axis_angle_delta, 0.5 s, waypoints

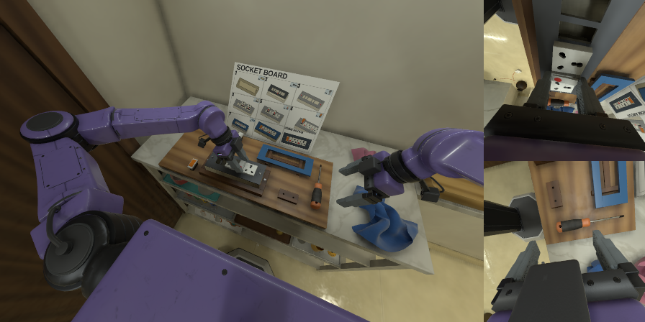R 414 -165 172, 0 37 -93, 100 -1 0, 94. L 425 153 94, 1 -49 -87, 100 -1 1, 44. Base. Head 22 55. Camera 117 27 587, 53 21 -82, 37 -93 0

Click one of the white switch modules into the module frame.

right position: 0.0 0.0 0.0
left position: 0.0 -0.1 -1.8; rotation: -0.90 0.40 0.18 0.2; gripper: 3.2
base: 0.0 0.0 0.0
